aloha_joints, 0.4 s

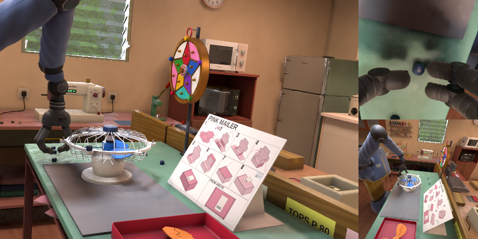R joints 130 7 -114 129 -52 20 6, 482 94 898, 0 -1 -100, -91 -42 0, 19, tips 0 -21 159, 15 20 160, -15 20 160. Torso joints 532. Base. Camera 639 -1498 1333, 20 97 -16, 98 -19 10
[2.273, 0.123, -1.983, 2.257, -0.904, 0.356, 0.097, 0.12, 0.000, -0.021, 0.159, 0.015, 0.020, 0.160, -0.015, 0.020, 0.160, 0.532, 0.000, 0.000, 0.000]

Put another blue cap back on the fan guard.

[2.261, 0.116, -1.992, 2.253, -0.902, 0.339, 0.094, 0.13, 0.000, -0.021, 0.159, 0.015, 0.020, 0.160, -0.015, 0.019, 0.160, 0.531, 0.000, 0.000, 0.000]
